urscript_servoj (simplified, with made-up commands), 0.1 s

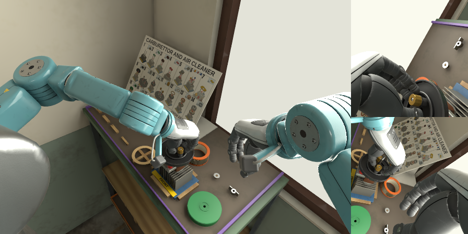R joints 142 63 -94 109 111 -76 9, 478 -239 265, 0 0 -100, 76 65 0, 22, tips 15 28 125, 24 65 125, 7 66 126. L joints 121 4 -88 95 67 -82 59, 525 -74 162, 16 18 -97, -86 51 -4, 20, tips 10 -29 124, 24 -63 126, 6 -64 125. Torso joints 198. Base. Camera 160 -263 620, 67 38 -64, 52 -85 4
right: servoj([2.4729, 1.1073, -1.6418, 1.9057, 1.9440, -1.3249, 0.1610])
right: rq_move(196)
right: set_thumb([0.015, 0.028, 0.125])
right: set_index([0.024, 0.065, 0.125])
right: set_middle([0.007, 0.066, 0.126])
left: servoj([2.1052, 0.0780, -1.5419, 1.6631, 1.1685, -1.4386, 1.0228])
left: rq_move(202)
left: set_thumb([0.010, -0.029, 0.124])
left: set_index([0.024, -0.063, 0.126])
left: set_middle([0.006, -0.064, 0.125])
set_torso([0.198])
set_base([0.000, 0.000, 0.0000])

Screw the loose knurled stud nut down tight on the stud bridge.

right: servoj([2.4714, 1.1080, -1.6425, 1.9074, 1.9430, -1.3228, 0.1617])
right: rq_move(195)
left: servoj([2.1656, -0.1299, -1.6055, 1.4375, 1.2275, -1.7153, 1.4161])
left: rq_move(209)
left: set_thumb([0.014, -0.030, 0.124])
left: set_index([0.024, -0.061, 0.126])
left: set_middle([0.006, -0.063, 0.125])
set_base([0.000, 0.000, 0.0003])
